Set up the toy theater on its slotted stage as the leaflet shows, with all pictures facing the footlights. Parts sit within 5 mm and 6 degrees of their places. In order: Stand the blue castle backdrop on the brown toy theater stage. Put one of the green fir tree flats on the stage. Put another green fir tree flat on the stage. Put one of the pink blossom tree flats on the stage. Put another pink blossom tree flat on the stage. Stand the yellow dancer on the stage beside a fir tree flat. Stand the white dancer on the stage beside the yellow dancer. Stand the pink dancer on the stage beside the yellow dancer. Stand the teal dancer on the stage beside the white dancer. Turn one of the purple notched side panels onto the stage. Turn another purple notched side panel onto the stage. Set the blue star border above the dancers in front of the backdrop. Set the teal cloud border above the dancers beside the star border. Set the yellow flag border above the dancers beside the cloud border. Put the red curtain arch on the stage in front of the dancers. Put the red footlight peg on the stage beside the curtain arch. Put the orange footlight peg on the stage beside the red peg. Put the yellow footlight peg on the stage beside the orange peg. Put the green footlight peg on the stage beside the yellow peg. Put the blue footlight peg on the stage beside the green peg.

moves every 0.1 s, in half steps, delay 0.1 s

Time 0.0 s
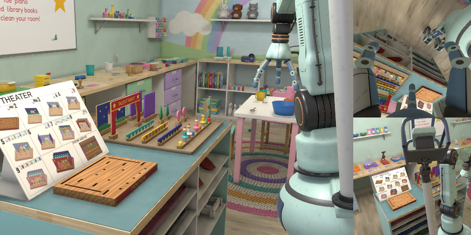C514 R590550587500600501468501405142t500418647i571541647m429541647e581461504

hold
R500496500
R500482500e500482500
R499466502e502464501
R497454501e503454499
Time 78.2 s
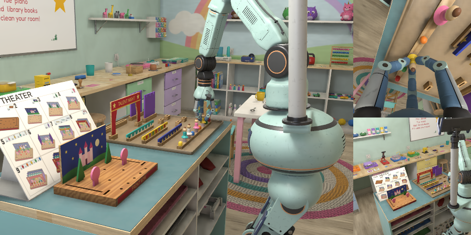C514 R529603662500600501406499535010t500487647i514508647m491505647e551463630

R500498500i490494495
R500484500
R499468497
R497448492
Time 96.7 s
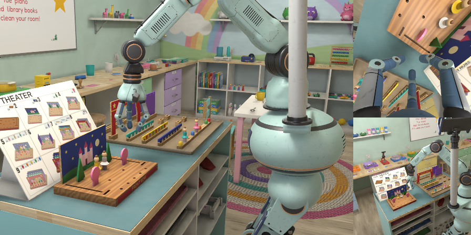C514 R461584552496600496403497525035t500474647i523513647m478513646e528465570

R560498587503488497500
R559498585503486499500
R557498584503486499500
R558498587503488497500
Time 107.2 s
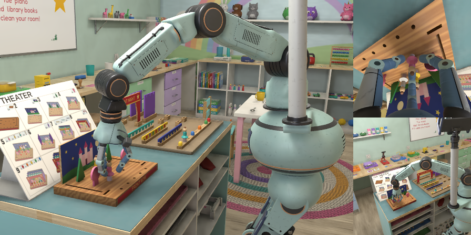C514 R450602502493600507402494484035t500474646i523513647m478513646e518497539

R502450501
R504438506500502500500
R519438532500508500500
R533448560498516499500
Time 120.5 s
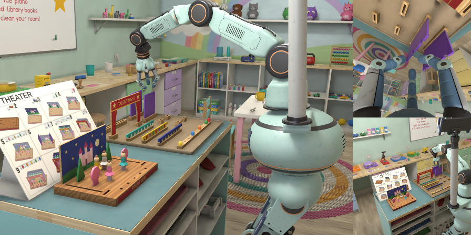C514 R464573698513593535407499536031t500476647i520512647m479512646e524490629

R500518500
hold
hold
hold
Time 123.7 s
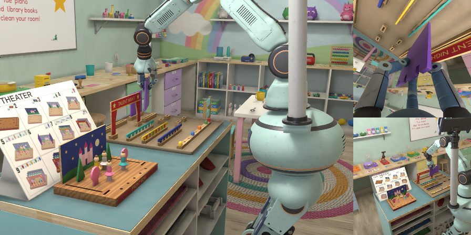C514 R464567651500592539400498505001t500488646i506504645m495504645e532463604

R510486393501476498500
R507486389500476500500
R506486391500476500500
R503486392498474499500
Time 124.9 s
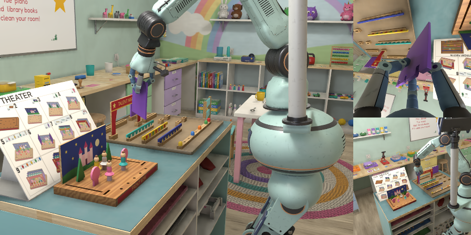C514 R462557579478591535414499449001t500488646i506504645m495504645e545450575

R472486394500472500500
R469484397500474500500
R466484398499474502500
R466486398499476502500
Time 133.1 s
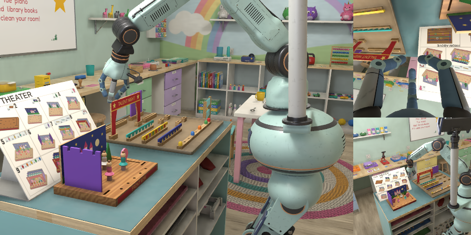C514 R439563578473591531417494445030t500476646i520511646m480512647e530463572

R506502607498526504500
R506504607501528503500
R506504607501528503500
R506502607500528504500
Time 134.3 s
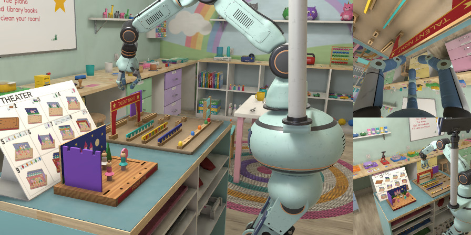C514 R443565650488591540401486502030t500476646i520511646m480512647e526469601

R505504609499522502500
R507502610500522504500
R506502607500520504500
R505502609501518503500
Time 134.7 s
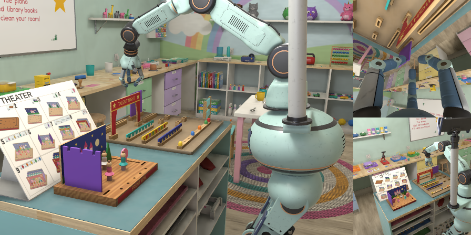C514 R445565674492591541403484518030t500476646i520511646m480512647e524477613

R506506607501516503500
R504512600501514503500
R503520589501512503500
R503530569501510503500
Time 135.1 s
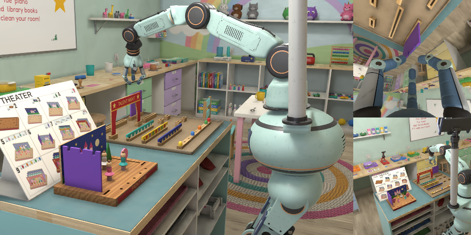C514 R446567697496591541406483530030t500476646i520511646m480512647e521492625

R503538549502508501500
R500536524
R499532508502502501500
R499516502
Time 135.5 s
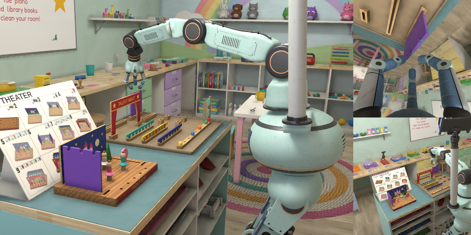C514 R446575706498591541408482534030t500476646i520511646m480512647e519506632

R500506500
hold
hold
R498524499t500504500i496498500m504497500
R499548497
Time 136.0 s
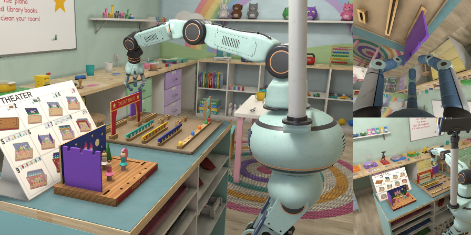C514 R446576706497591542408481535030t500476646i520511646m480512647e519507632

R501558498t500504500i496498500m505497500
R500550500t500504500i496498500m505497500
R500544500t500504500i496498500m505497500
R497532501t500504500i496498500m505497500
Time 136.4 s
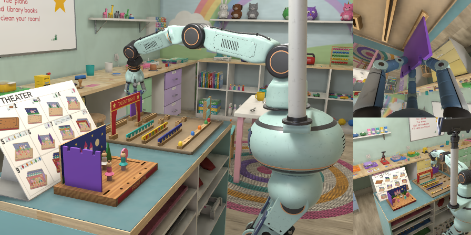C514 R446587706498591542408482535020t500481646i516509646m485509647e518512632

R500518500t500504500i496498500m505497499
Rt500504500i496497500m505497499
Rt500499500i496497500m505497500
Rt500499500i496497500
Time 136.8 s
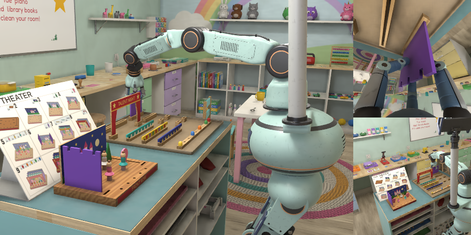C514 R446592706497591542408482534010t500486647i511507647m490506647e518515632

Ri496497500m505496500
Ri495497500m504497499
Rt500502499i498499499m503498498
R500496500t500511495i488494492m513492491
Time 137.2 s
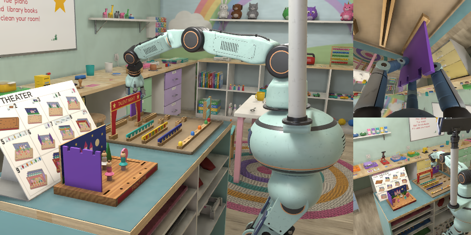C514 R446592706497591542408482534005t500484647i508504647m494504648e518514632

R500482500t500519490i479488483m523487482
R500460500t500523486i473485476m528483475
R500440500t500522487
R500422500i474485478
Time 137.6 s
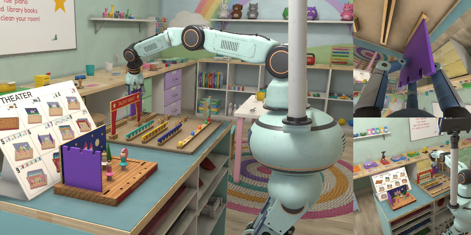C514 R446587706497591542408481534001t500487646i506503646m495503646e518512632

R500406500
R502394496
R501392487498496499500
R500396474499490497500
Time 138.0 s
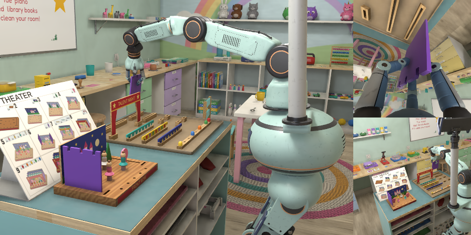C514 R446567706497591542408481534001t500486646i506502645m495503646e520503631

R503412447501484498500
R507430420503480499500
R511452400502478496500
R510472393502476496500
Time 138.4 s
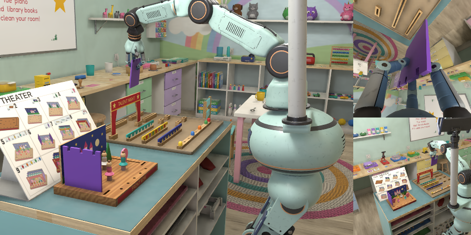C514 R447548695493591542405482524001t500486646i506502645m495503646e525483623

R507488389502474496500
R507498389502474496500
R509504388502472496500
R509506388500470496500
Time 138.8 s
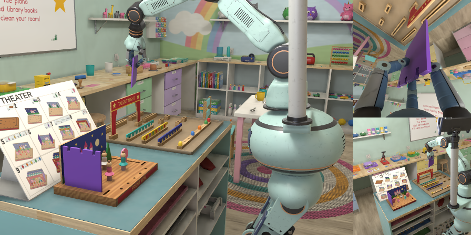C514 R449545671487590542401484505001t500486646i506502645m495503646e533465609

R507508389500470496500
R506510391502470496500
R507510389502468496500
R509508390502466496500
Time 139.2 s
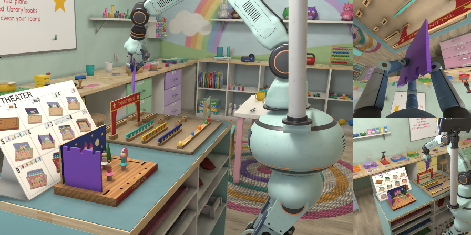C514 R450546646480589540403487481001t500486646i506502645m495503646e539456598

R509508388502466496500
R509508390502466496500
R507508389500466496500
R507508389500466496500
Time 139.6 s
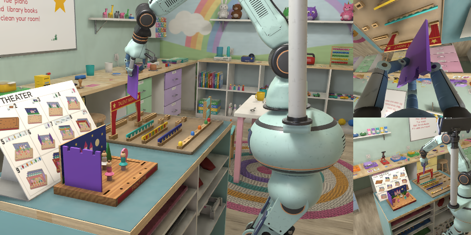C514 R452548622473589536410490457001t500486646i506502645m495503646e544451590

R507508389502466496500
R508508392502468496500
R509508390502468496500
R506508391502470496500
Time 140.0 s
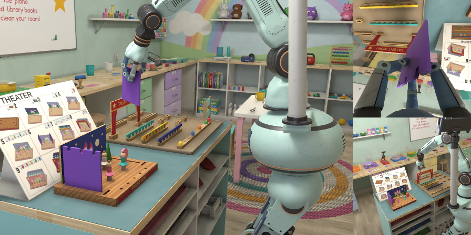C514 R453550597467589530424493436001t500486646i506502645m495503646e548448582

R507510389502470496500
R506514391502472496500
R506520391501472498500
R507528394501474498500
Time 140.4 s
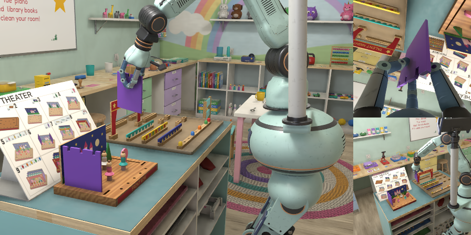C514 R455552573463590524440497420001t500486646i506502645m495503646e548448575

R506542400502476496500
R505554408502476496500
R503568427499480497500
R503576449498484499500
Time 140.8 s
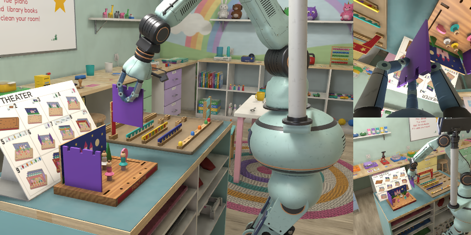C514 R456561551461590519456499410001t500486646i506502645m495503646e544452567

R501574472500488500500
R500566489500492500500
R501550498
R502534501
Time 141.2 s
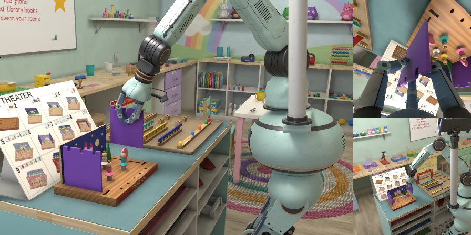C514 R456577543460590515464500407001t500486646i506502645m495503646e536459561

R502518501
hold
hold
hold
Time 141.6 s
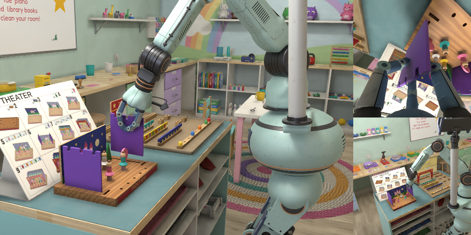C514 R456582543460590515464499407001t500486646i506502645m495503646e534462560

R492512499493502501500
R486524496488504503500
R490522498491502505500
R496512498
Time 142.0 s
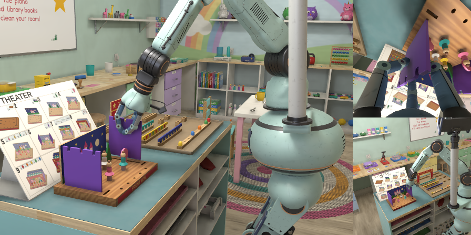C514 R454585543459590511463494407001t500486646i506502645m495503646e532463560

R501506498
R503506499
R502506501
R500504500
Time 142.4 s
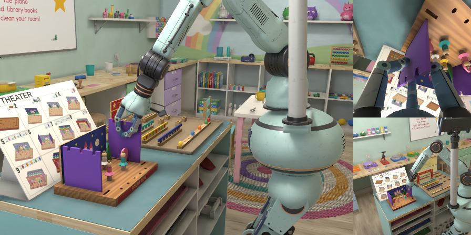C514 R454587542458590510463493407001t500486646i506502645m495503646e531464560

R501502498
R503502499
R500504500499500497500
R496504500498500495500
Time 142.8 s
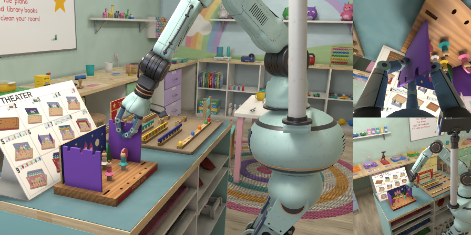C514 R455588542458590510463493407001t500486646i506502645m495503646e531464560

R493504501497500492500
R494506504
R497508503499500497500
R499510502
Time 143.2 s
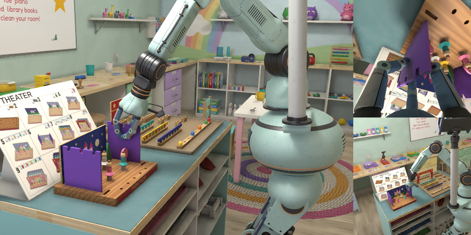C514 R453589543462592508463493407001t500486646i506502645m495503646e529466561

R500512500
R500512500
R500508500
R500506500
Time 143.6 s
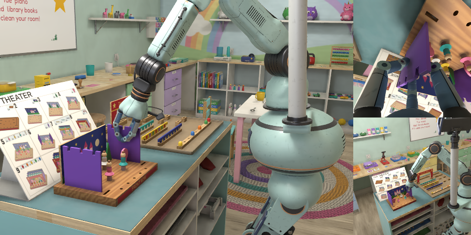C514 R453592543462592508463493407001t500486646i506502645m495503646e528467560

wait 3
Rt500512495i486492491m515491490
Rt500501500i499500500m501500500
Rt500498500i502501500m498501500
Rt500496499i503502499m497502499
Rt500492499i509505499m489506499
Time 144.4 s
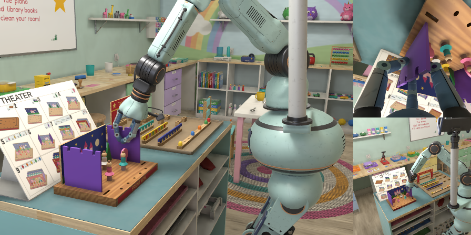C514 R453592543462592508463493407004t500484647i507504646m494504647e528467560

Rt500491500i509506501
Rt500496501m491505501
Rt500502501i504503501
R500490500
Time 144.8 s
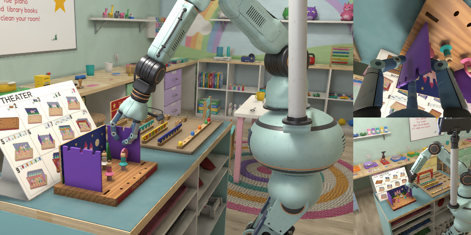C514 R453592543462592508463493407024t500476646i515509646m484510646e528468560

R500474500
R500456500
R500440500i501500500
R499424502501502498500
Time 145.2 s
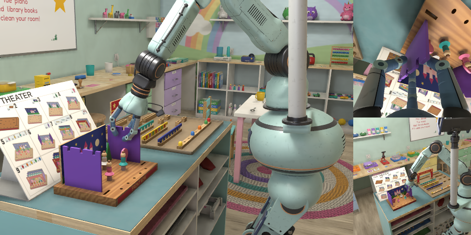C514 R453587543462592508463493407024t500479647i517510646m483511647e530464561

R501410503499504497500
R510416522497512497500
R524442554495522496500
R533476575493530495500
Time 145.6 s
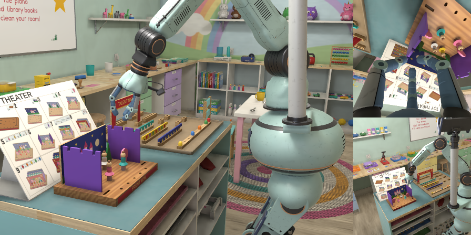C514 R454569545463593509459493409025t500479647i518510646m483511647e539456565

R535502579493534495500
R533518573493534495500
R531524568492536494500
R528526565492536494500
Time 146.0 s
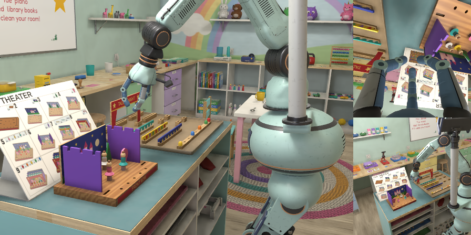C514 R462568561469594512438490422025t500479647i518510646m483511647e544451572

R527524562494534493500
R528524560494534493500
R526524560492536494500
R525522559492536494500
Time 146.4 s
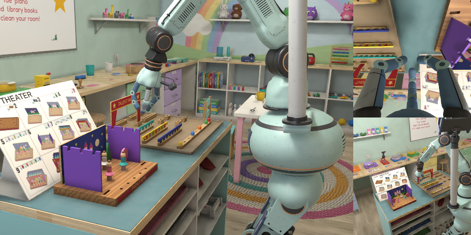C514 R468573575477596513420489442025t500479647i518510646m483511647e543451578

R525522557492534494500
R525522557493534495500
R525522557494536493500
R525522557492536494500
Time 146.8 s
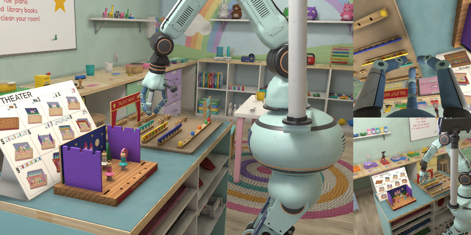C514 R474578588484598512407489466025t500479647i518510646m483511647e542452583

R526522560492534494500
R526522561493534495500
R527524562493534495500
R529526563492534494500
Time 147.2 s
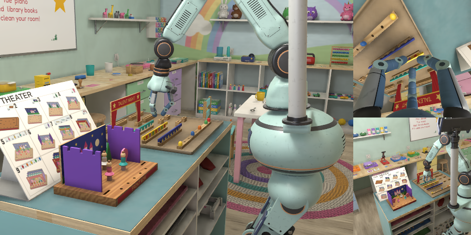C514 R480583601491599509401492493025t500479647i518510646m483511647e540454590

R530528567492534494500
R531534570493534495500
R530540566493532495500
R526546555495526496500
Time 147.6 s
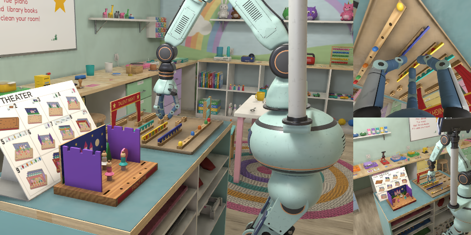C514 R487590616497600504402496519025t500479647i518510646m483511647e538457599

R517548540497520497500
R511542524497514497500
R504536511498508499500
R501524503
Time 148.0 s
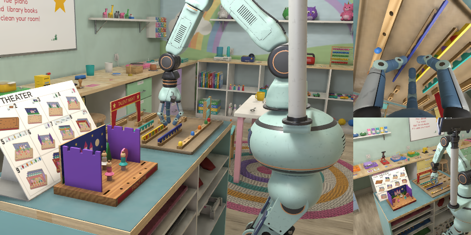C514 R491600625501600500406500535025t500479647i518510646m483511647e533464607

hold
hold
R500500500
hold
R500508500501500498500t500506500i496498500m504497500
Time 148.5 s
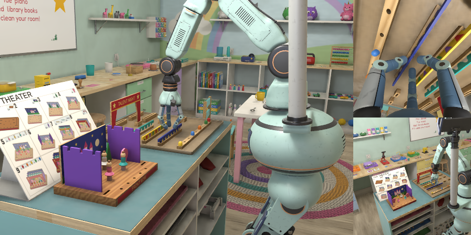C514 R491603625500600500407500536025t500479647i518510646m483511647e532465608

R500522500499500497500
R500532500499500497500t500506500i496498500m505497500
R500530500t500506500i495498500m505497500
R500520500t500506500i496498500m505497500
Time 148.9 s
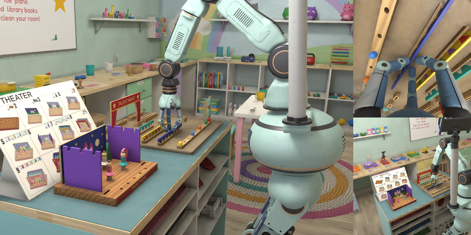C514 R491607625502600500407502536015t500485647i515508647m486508647e529469609

Rt500501500i496497500m505497500
Rt500500499i495497500m505497500
Ri500500499m506496499
Rt500504498i499499499m502498498
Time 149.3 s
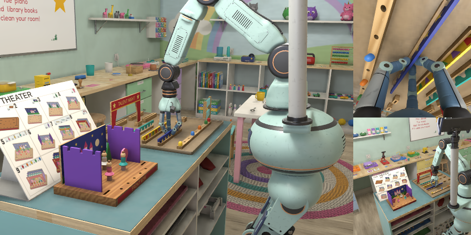C514 R491609625502600500407502536008t500486648i510506647m491506648e528470609

Rt500512495i490494494m511493493
Rt500519490i480488487m519488485
Rt500523486i476485481m524484479
R500492500m523484481
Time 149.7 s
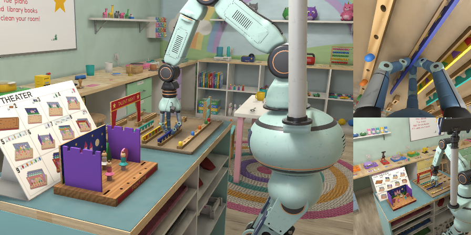C514 R491610625502600500407502536002t500488647i507505645m495505646e528470609

R498476499i478486482
R498456499
R498438499t500522487
R496422489m522485481
